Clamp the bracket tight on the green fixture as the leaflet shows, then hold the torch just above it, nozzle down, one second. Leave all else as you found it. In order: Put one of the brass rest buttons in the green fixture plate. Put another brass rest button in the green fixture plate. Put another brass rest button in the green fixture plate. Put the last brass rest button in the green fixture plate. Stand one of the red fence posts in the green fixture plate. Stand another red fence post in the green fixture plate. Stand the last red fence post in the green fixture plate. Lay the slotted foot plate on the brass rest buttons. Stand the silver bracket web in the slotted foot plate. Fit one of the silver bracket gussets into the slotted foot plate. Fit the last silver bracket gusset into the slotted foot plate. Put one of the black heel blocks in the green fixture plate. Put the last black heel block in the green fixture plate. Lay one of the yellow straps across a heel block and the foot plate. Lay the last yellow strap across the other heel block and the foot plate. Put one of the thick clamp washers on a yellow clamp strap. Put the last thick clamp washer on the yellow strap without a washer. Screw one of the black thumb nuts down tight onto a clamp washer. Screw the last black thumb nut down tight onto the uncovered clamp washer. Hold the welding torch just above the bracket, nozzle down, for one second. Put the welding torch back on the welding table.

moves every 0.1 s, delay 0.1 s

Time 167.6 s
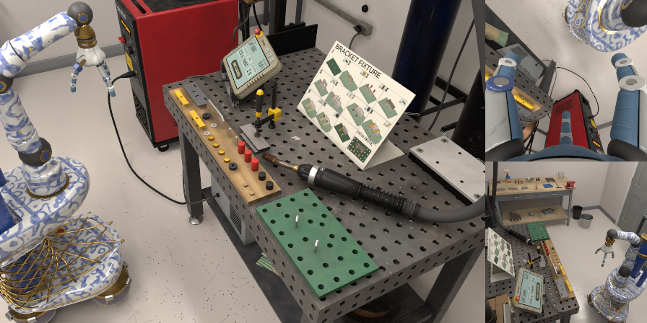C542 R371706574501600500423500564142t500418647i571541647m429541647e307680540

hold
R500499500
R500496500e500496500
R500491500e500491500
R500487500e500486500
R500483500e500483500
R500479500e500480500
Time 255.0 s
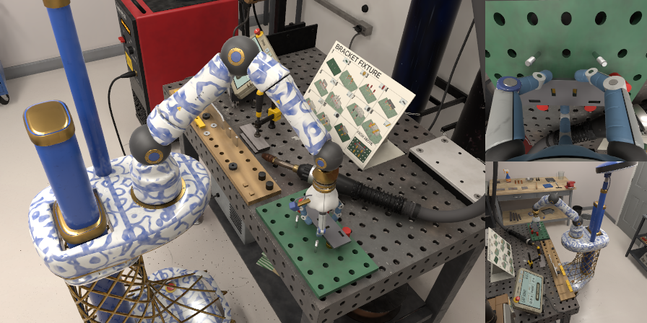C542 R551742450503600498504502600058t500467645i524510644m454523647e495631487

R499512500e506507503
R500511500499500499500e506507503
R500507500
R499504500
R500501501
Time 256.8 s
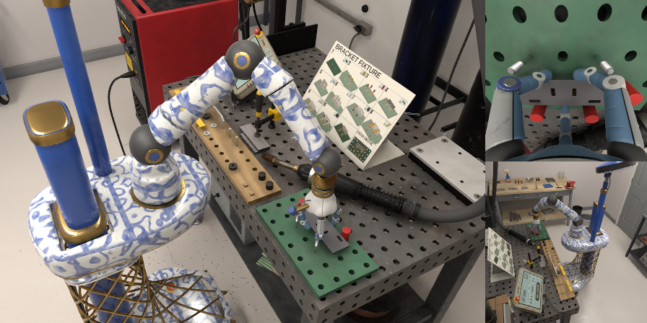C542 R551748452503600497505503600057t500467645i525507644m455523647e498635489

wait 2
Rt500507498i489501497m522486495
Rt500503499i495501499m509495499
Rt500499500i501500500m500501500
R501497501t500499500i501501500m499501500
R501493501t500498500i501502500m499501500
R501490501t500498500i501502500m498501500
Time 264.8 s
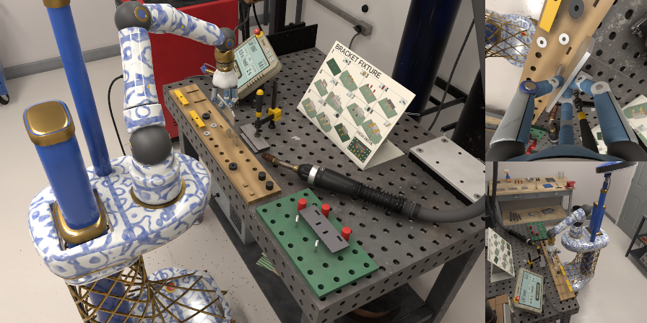C542 R485725568500600501588500547002t500488646i507505644m496504645e424626527

R534499438e521484482
R535499440e523487485
R536498440e526489486
R537498441e528492489
R539499441e531496491
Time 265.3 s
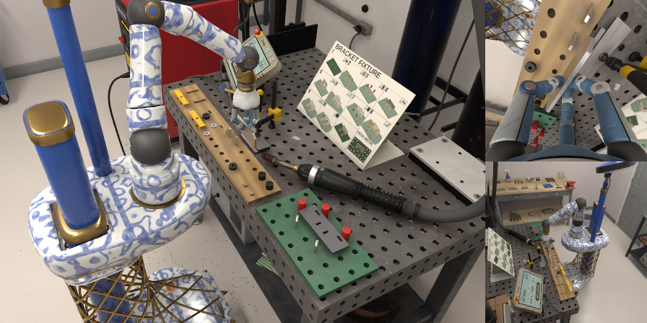C542 R501725540499600501588500547002t500488646i507504644m496504645e434619520

R540499442e533499492
R540499442e535501493
R540498442
R539499443499500500500
R539499443
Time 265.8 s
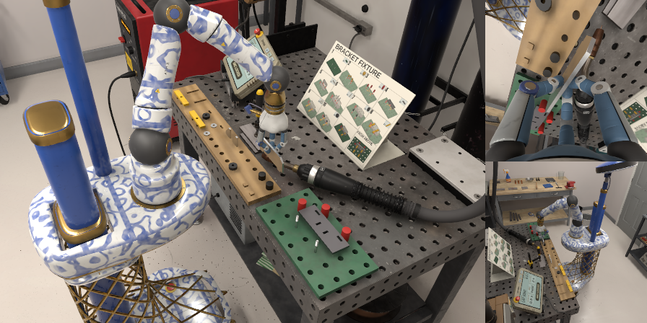C542 R522725510500600501588500547002t500488646i507505644m496504645e452618516

R540499443e542512491
R540499442e543514490
R540499442e544516486
R539499443e543517481
R538499444e543519477
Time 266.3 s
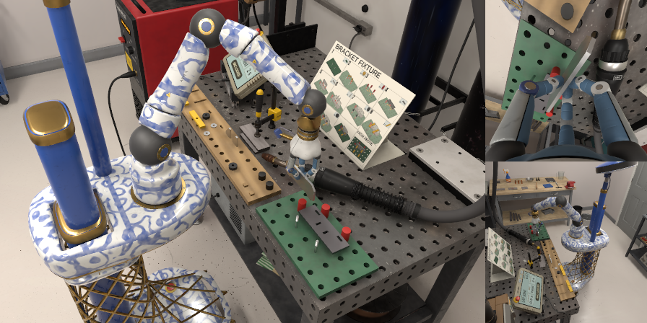C542 R545725478499600500588501547002t500488646i507504644m496504645e479626508

R538499445e541520474
R535501450e537521473
R525509463500500499500e529519479
R515516478
R506517491
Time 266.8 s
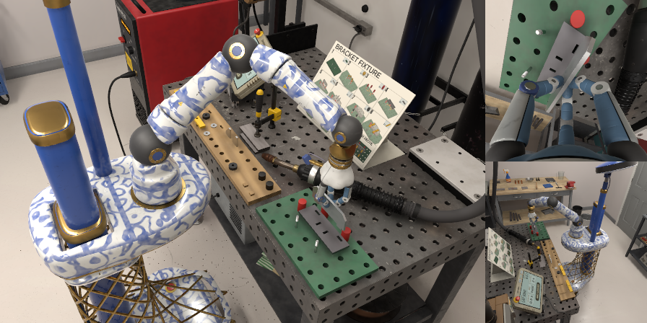C542 R559727456499600500588501547002t500488646i507505644m496504645e495635498

R502513498
R500509501
R500506501
hold
hold
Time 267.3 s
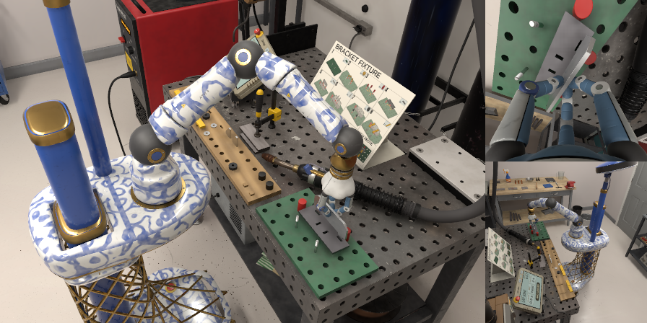C542 R560734455499600500588500547002t500488646i507504644m496504645e499639496

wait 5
R500499500499501500500
R500500500498502499500
R500501500497502499500
R500502501497502500500
R500503500
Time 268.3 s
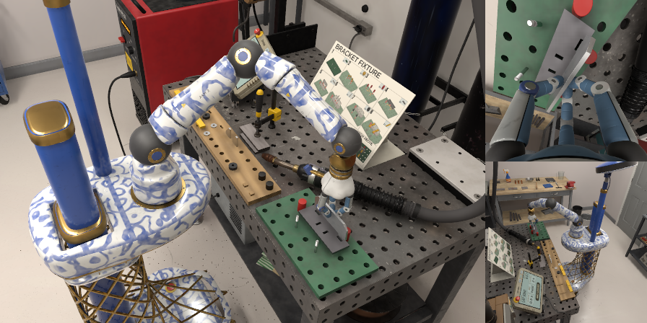C542 R561734455500600497589501545002t500488646i507504644m496504645e498639498

R500504500
R500505500
R500505500
R500507500
R500499500
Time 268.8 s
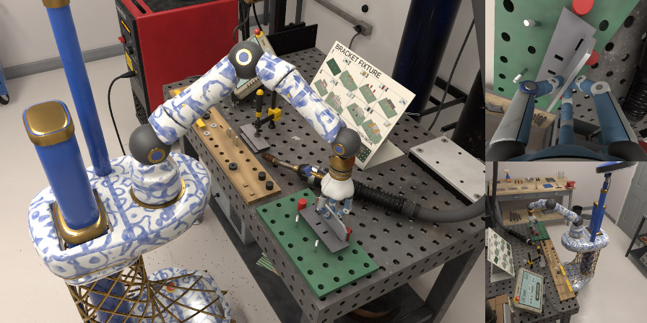C542 R561736455500600496590501544001t500488646i507504644m497504645e499640498

R500498500500500500500
hold
hold
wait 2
R499497500
R499496500
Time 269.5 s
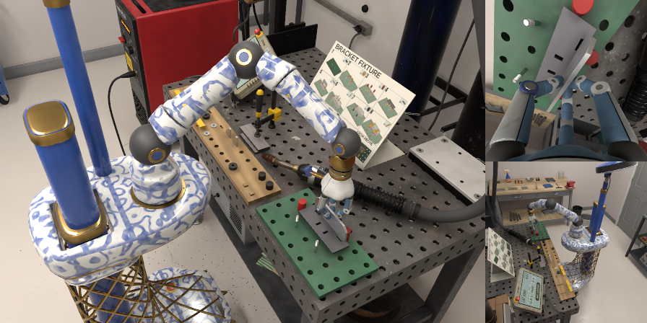C542 R561736455500600496590501544002t500488646i507504644m497504645e499640498

R500495500
R500496500
hold
hold
hold
hold
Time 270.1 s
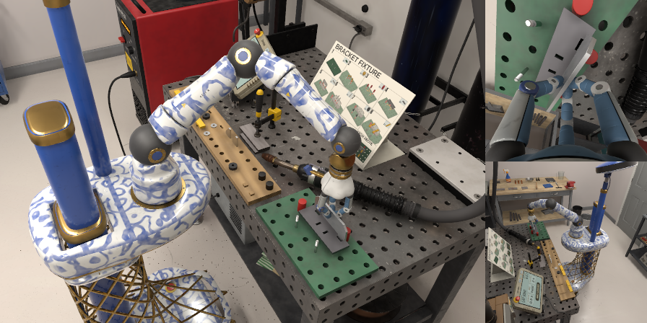C542 R561735455500600496590501544002t500488646i507504644m497504645e498639498

hold
R500498500499500499500
R500499501
R500499501498500498500
R500500501
R500501500499500499500
R499503500
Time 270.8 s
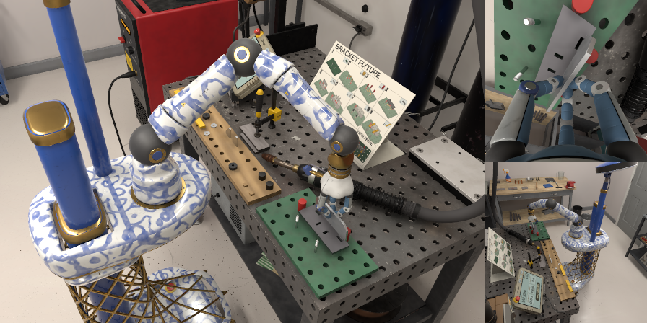C542 R561735455503600494590500544002t500488646i507504644m497504645e497639499

R500504500
R500505500
R500507500
R500499500
hold
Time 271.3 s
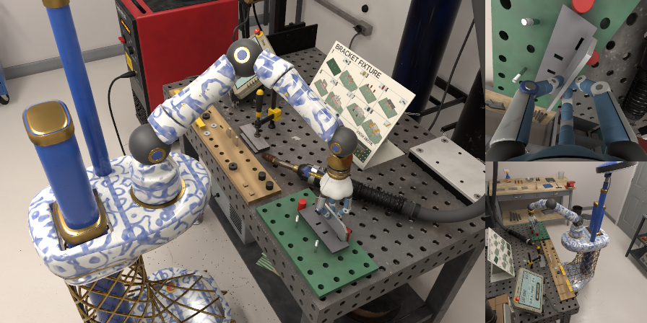C542 R561737455503600494590500544001t500488646i507504644m497504645e498639499

hold
hold
hold
hold
R499498500
R499497500
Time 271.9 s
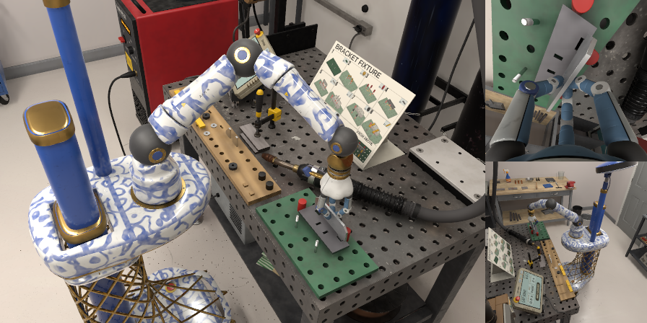C542 R561736455503600494590500544002t500488646i507504644m497504645e498639499

R500496500
R500495500
hold
R500498500
hold
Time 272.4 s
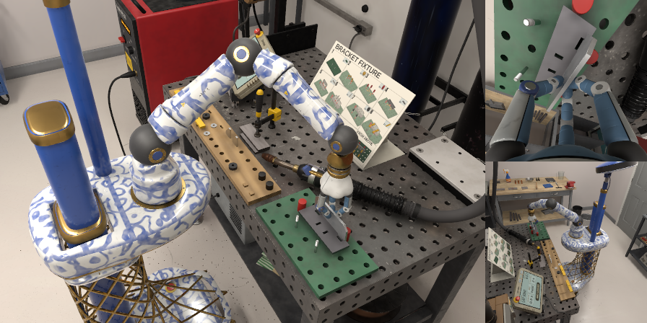C542 R561735455503600494590500544002t500488646i507504644m497504645e497639499

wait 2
R500499500499500500500
R500499501498500501500
R500499501497500501500
hold
R500500500498500501500
R500503500
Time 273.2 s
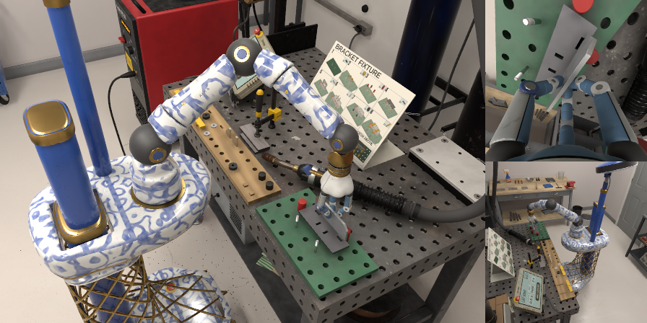C542 R561735455502600491590502544002t500488646i507504644m497504645e498640501

R500504500
R500504500
R499506500
R500499500
hold
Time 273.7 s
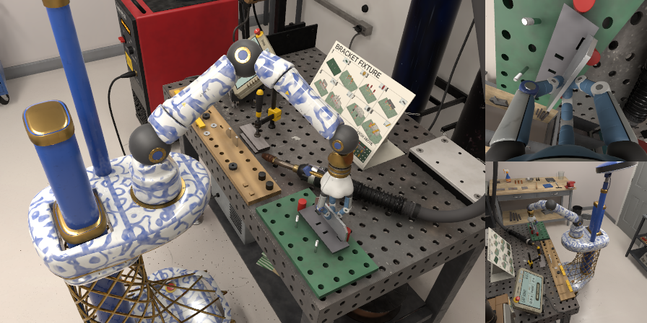C542 R561737455502599489590503544001t500488646i507504644m497504645e498641501

hold
hold
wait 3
R500498500
R500497500
R500496500
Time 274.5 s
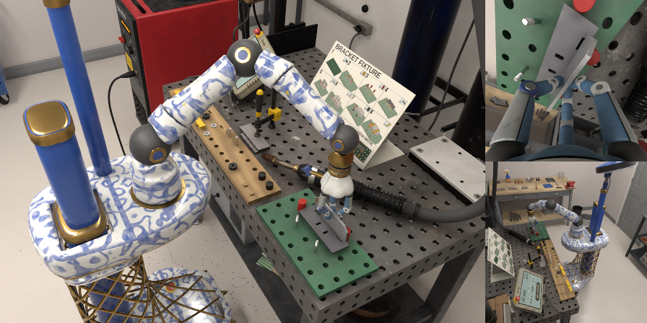C542 R561736455501599490590504544002t500488646i507504644m497504645e498640501

hold
R500497500
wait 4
R499499500
R498498500499501501500
R498498500498501501500
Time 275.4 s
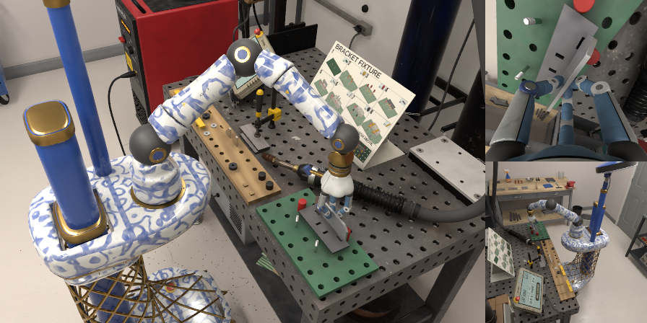C542 R561736455501599489590504544002t500488646i507504644m497504645e498640501

R498499500498500501500
R499500500
R499502500
R500504500
R499505500
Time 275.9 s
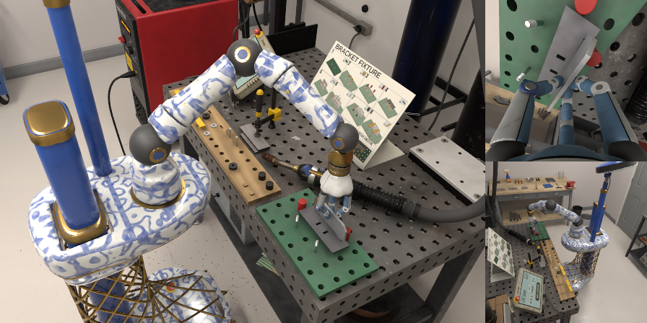C542 R560736455500599487590506543002t500488646i507504644m497504645e498641502

R500505500
R499505500
R500503500
hold
hold
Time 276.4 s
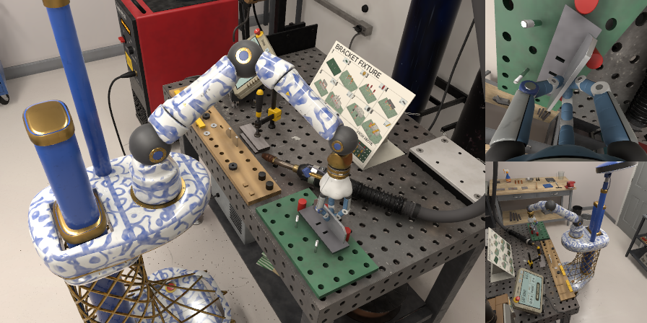C542 R560738455500599487590505543001t500488646i507504644m497504645e498642502

R500499500
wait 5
Rt500511494i489493493m511492492
R499499500t500503498i497498498m503497498
R499498500t500499500i501500500m499500500
R500495500t500499500i501501500m499501500
R500488500t500499500i501501500m499501500
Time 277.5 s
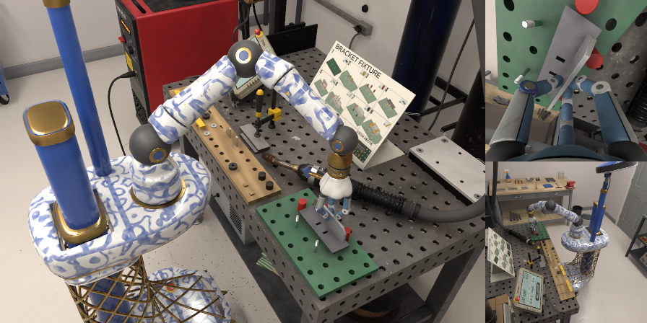C542 R560738455500599487590506543004t500486647i508505645m496505645e498641502

R499480501500501500500t500498499i501501499m498501499
R493477508500503500500t500494499i505503500m492504499
R484478518501505500500t500489500i512506501m483508500
R472486533501508499500i511506502m485507501
R463494544502511499500i508504502m490504502e463480527
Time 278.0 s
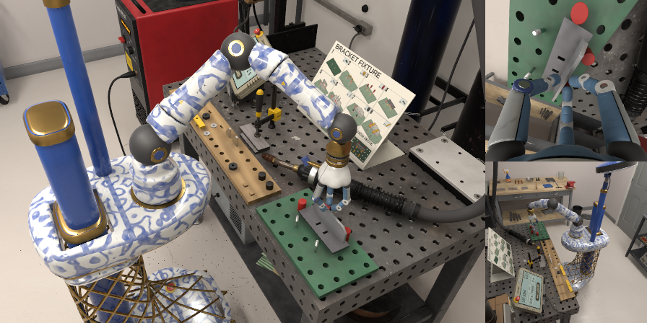C542 R557729459500599488591505540019t500479646i514508645m488509645e493636504

R459498550503513499500i504502501e459483528
R457499551503514499500e457484525
R456500551503514500500
R457500550502513500500
R457500551500513498500e449491520
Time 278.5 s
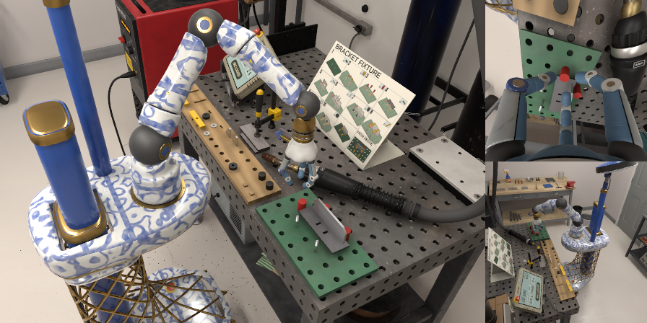C542 R536728483501600493598501519036t500474647i522512646m478513647e471626516

R457499551497513496500e443497524
R456499552495513495500e438503526
R457500551494513495500e436511527
R457501551492513493500e431521529
R457501552491513491500e428531528
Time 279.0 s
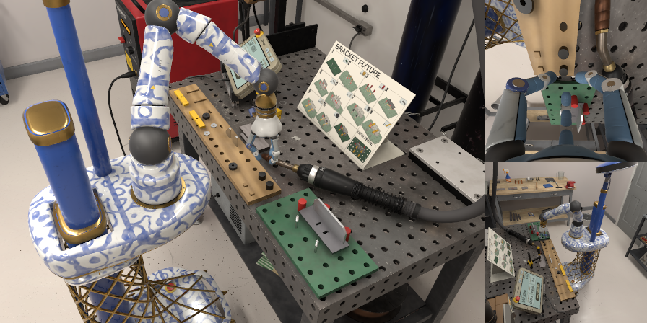C542 R514728509506599487600493496036t500474647i522513646m478513647e440625528

R458500551490513491500e430538524
R461501548490512491500e439542518
R465501549490511491500e449545515
R468502553490511490500
R474502556490511490500
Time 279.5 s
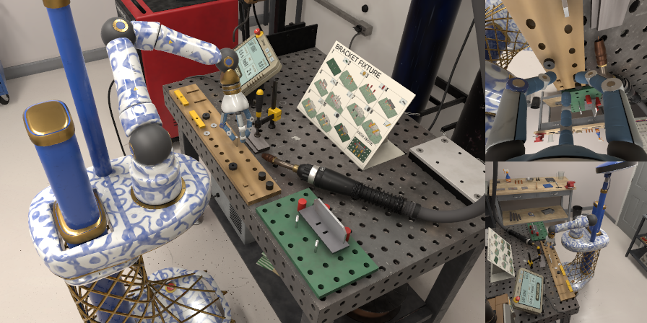C542 R493727535518593467594473477036t500474647i522513646m478513647e406645539

R480503557491510490500
R484503558491510489500e500545519
R485506555491510489500e508546520
R487516546492508491500e514540518
R491527533495506494500e515533514
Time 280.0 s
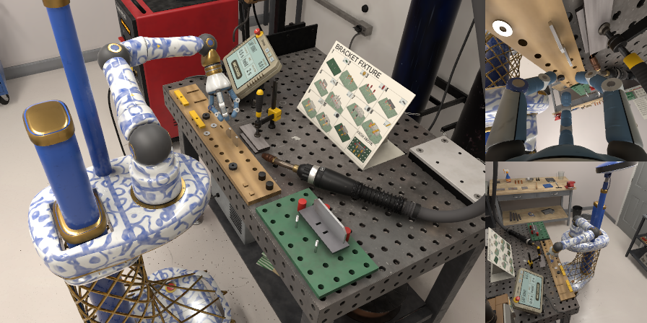C542 R481728566530579446578447467036t500474647i522513646m478513647e401673549

R496531518498503497500
R500530506
R503523498
R503515495
R503508496
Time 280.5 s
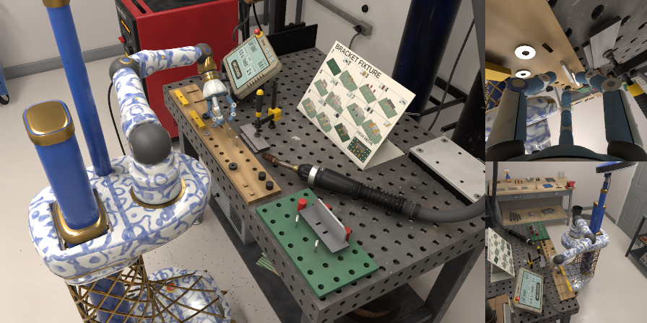C542 R479741572531575442575443466036t500474647i522513646m478513647e403681551

R502505497
hold
R501501499
hold
hold
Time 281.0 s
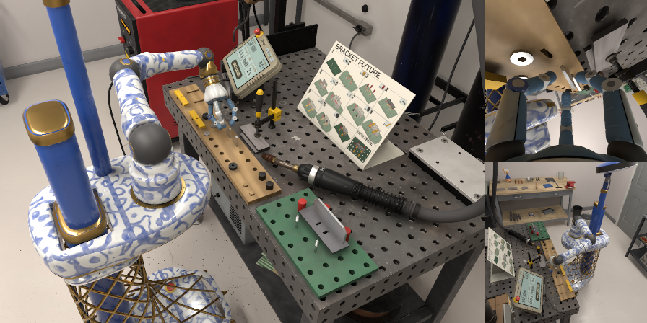C542 R480744570531576442575443466036t500474647i522513646m478513647e403682551

hold
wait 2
R502502495500501500500t500505500i496498500m504497500
R503505491499501501500
R503507491t500505500i496498500m504497500
R503507494t500505500i496498500m505497500
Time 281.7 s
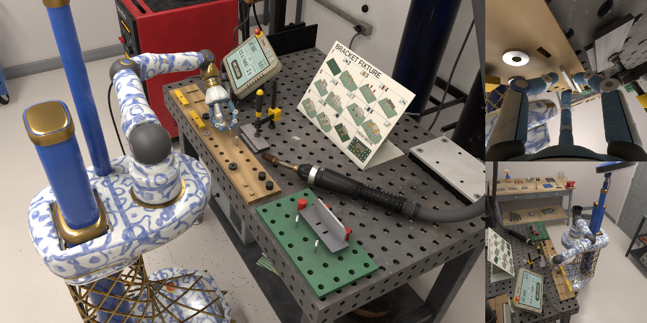C542 R481745568530575441575444466028t500478647i519511646m481511647e403682551

R502506496t500505500i496498500
R501504498t500505500i496498500m505498500
Rt500505500i496497500m505497500
Rt500505500i496497500m505497500
Rt500505500i496497500m505497500
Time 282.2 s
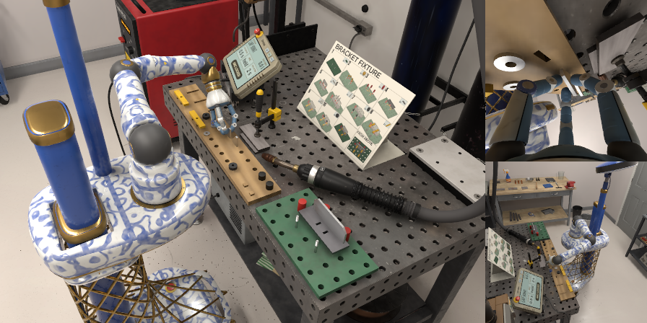C542 R481747567530575441575444466014t500485647i514508647m487508647e403683551

Rt500505500i495497500m505497500
Rt500505500i499500500m505497500
Rt500500499i500500499m506497499
R500500500t500503498i494496497m505498497
Rt500509495i485491492m511495493
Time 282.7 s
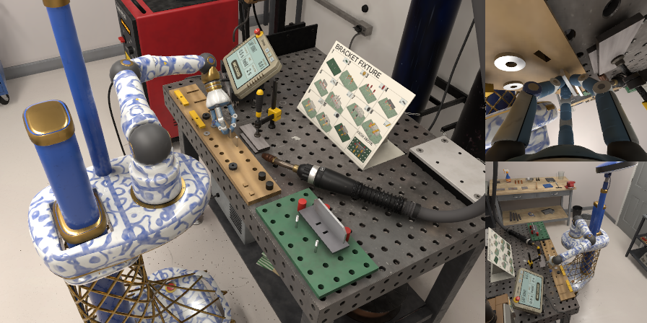C542 R481747567530575441575444466006t500490647i513508647m493503647e403683551

Rt500515492i479488487m517491487
Rt500516491i477487485m520490485
Rm519491487
hold
R500498500
R500489500
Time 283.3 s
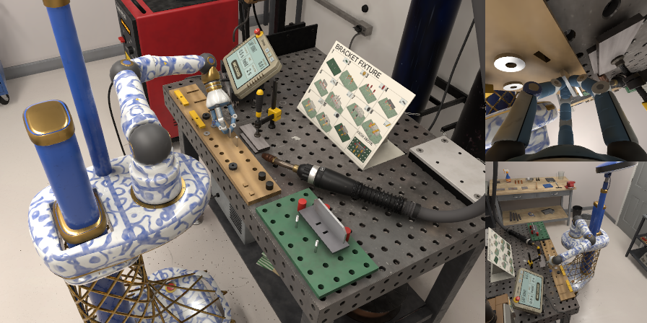C542 R481747567530575441575444466002t500493645i511506647m494502645e403683551

R500478500e498491498
R500465498e497485497
R502456493501499501500
R508461476503493507500
R515472457506487513500
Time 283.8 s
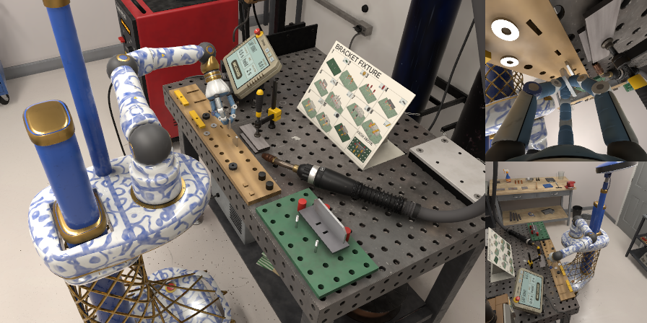C542 R482734566530576442576444466002t500493645i511506647m494502645e402676550

R518486443508483517500e498447481
R520494437509481518500i479487486e508445480
R524498436509480517500e522442479
R528498438510479515500e537441477
R532498440511478512500e547441471
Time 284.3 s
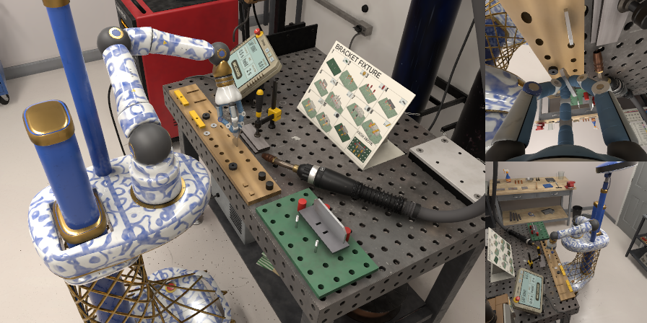C542 R491728539520590462595473485002t500493645i511506647m494502645e405648540

R536499442513477508500e555440462
R538499442515476505500e562442450
R538499442515476502500e565446436
R537499443513476496500e559455424
R537499444512476491500e549468423
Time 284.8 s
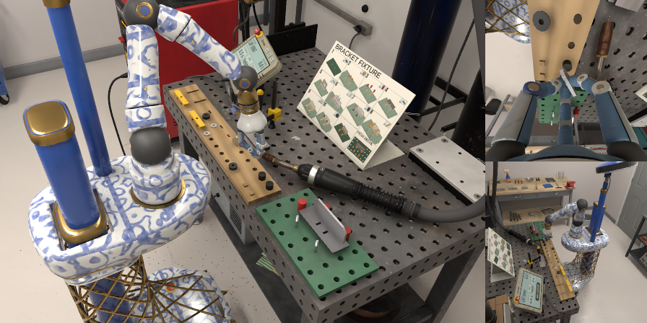C542 R509728510515599492597487521002t500493645i511506647m494502645e435618518

R535499447510477488500e538483438
R533500449507479487500e532494459
R534500449503480484500e532500472
R536501445501480482500e537505478
R537501442499480480500e543511482
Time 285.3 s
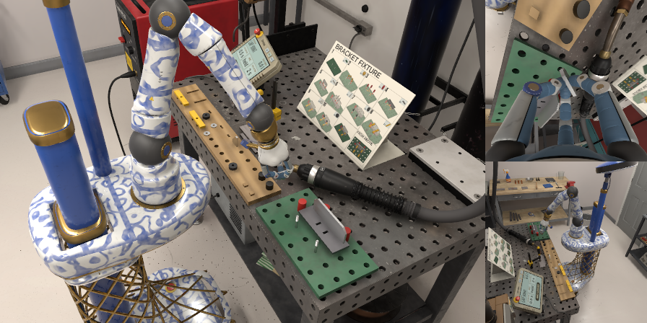C542 R528728485532593518577464553002t500493645i511506647m494502645e456609491

R538500444498480479500e547517484
R536502447497482479500e551522483
R532507452497484480500
R522514466498489485500
R512522481
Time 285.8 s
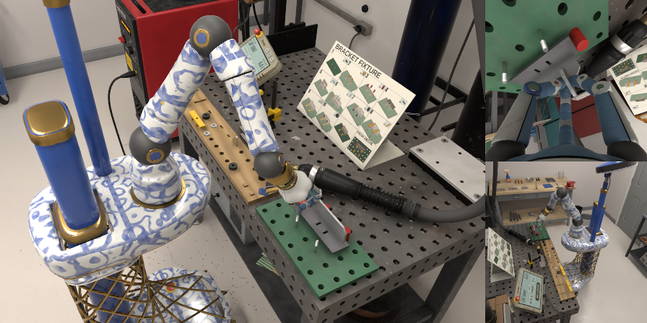C542 R547729458553579530539446574002t500493645i511506647m494502645e480619482

R505522494
R503517500
R502511501
R501507501
R501504501
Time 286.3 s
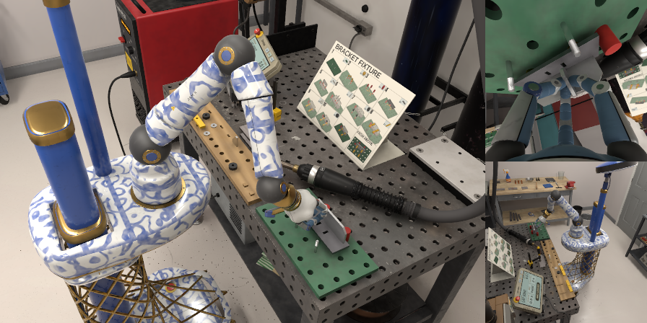C542 R550738454557576532532444576002t500493645i511506647m494502645e492627479

hold
hold
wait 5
R502500501500499499500
R503501501500498499500
R503502501500498499500
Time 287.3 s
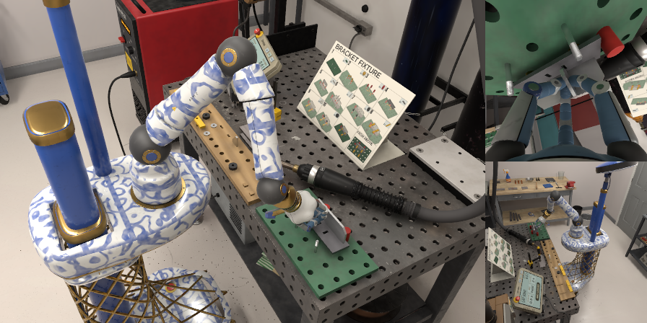C542 R551739454558575532532443576002t500493645i511506647m494502645e493628479

R502502501
R501503501
R500504500
R500505500
R500505500
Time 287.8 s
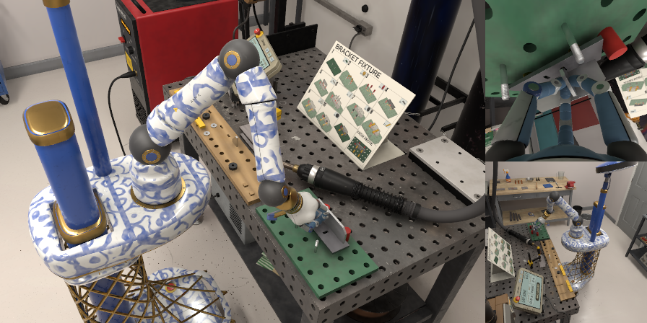C542 R552740455558575533530443577002t500493645i511506647m494502645e495630479

R500505499
R500504499e505506503
hold
hold
Rt500512493i481488488m517491489
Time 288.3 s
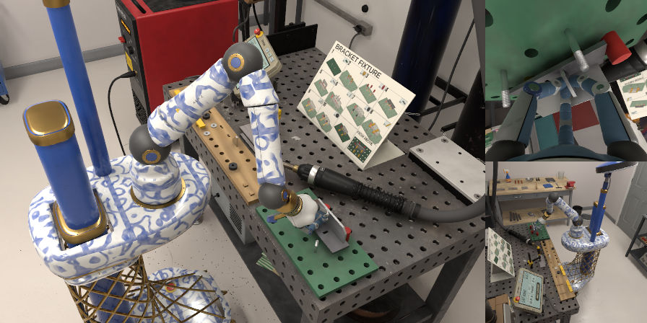C542 R552742455558575533529443577001t500493645i511507647m494502645e497632479

Rt500506497i491494495m508496495
R499500499t500499500i500499500m500500499
R498498499t500499500i501500500m499500500
R493492496t500498500i501500500m499501500
R489484494t500498499i501500499m499501499
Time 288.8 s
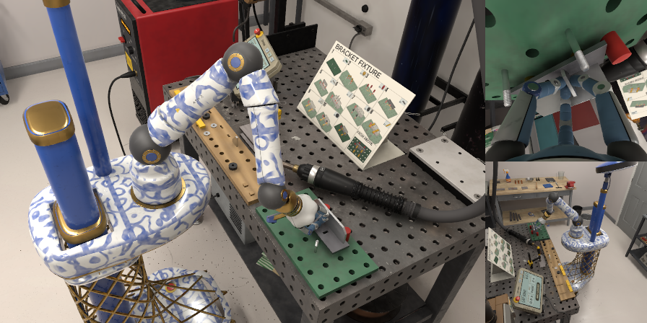C542 R552742454558575533530443577005t500491646i512508648m492503646e496631479

R489472496t500497500i502501499m497502500
R491466504500500501500t500490500i508504499m490506500
R485471525498502508500t500485501i511506500m486509501
R477482545496505515500i508504500
R471490558495507519500
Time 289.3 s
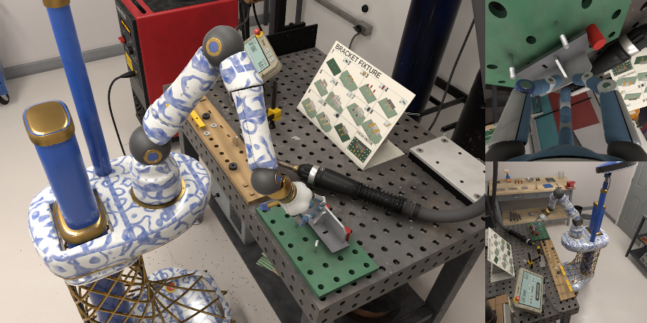C542 R544729459553579530535447577028t500479646i520512647m482510646e476616484

R469495561495508520500i501500500e447480522
R469498562494508519500e456488525
R470499562492508518500
R470499562489509516500e466502539
R470500562485510513500e466510551
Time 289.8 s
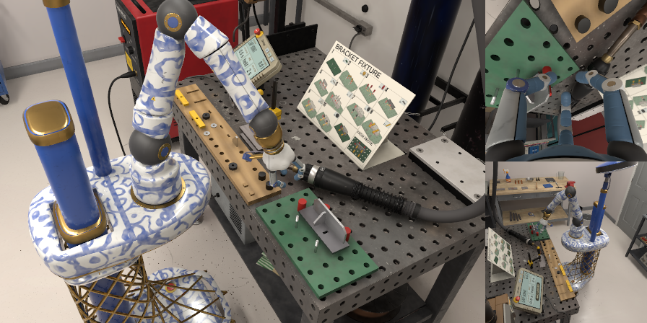C542 R529728486530594517558468575036t500474646i523513647m478513646e456610494

R470500561482511509500e459521566
R468500563481511506500e451535576
R467500563481511502500e445546572
R467501563481511499500e445553562
R467501563482510495500e446556549
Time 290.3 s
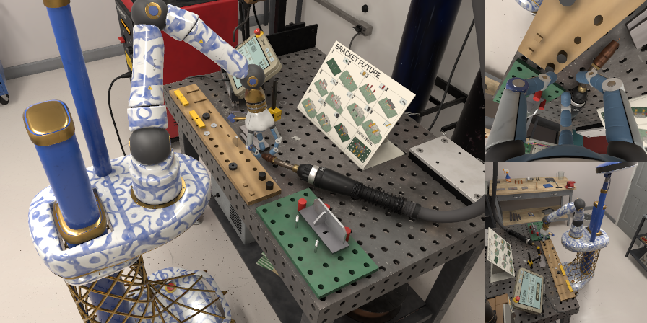C542 R512728517517597482575499566036t500474646i523513647m478513646e433623526

R466502563484509492500e449556537
R466503562485508489500
R466505561486508488500
R470513556488507489500
R474523548489506491500e491553519
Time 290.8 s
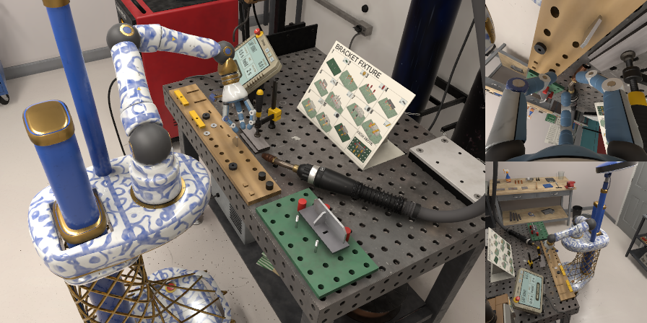C542 R495727548527583452585503552036t500474646i523513647m478513646e408652544

R484531529493504495500e498544515
R493534511
R501527498
R502518495
R502510496
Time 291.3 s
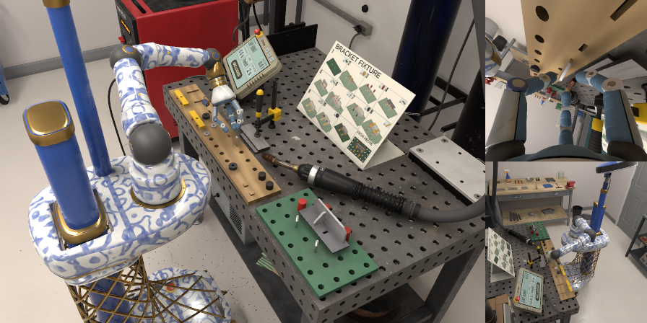C542 R487740561531575441588500547036t500474646i523513647m477513646e406670550

R502506496
hold
hold
hold
R500500500
hold
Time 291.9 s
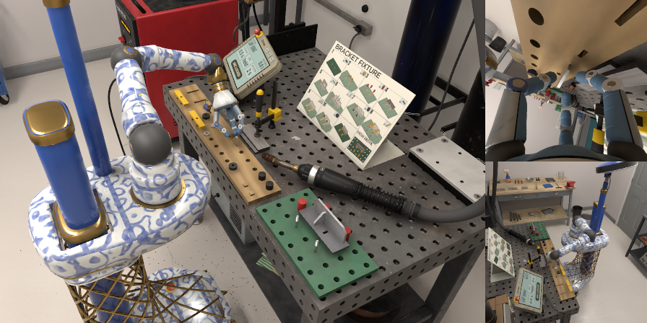C542 R488743559531575442588500547036t500474646i523513647m478513646e406671551

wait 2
R502503495t500504500i495497500m504498500
R504506491
R504508492t500504500
R504508495501500499500t500504500i495497500m504498500
R502506497t500504500i495497500m504498500
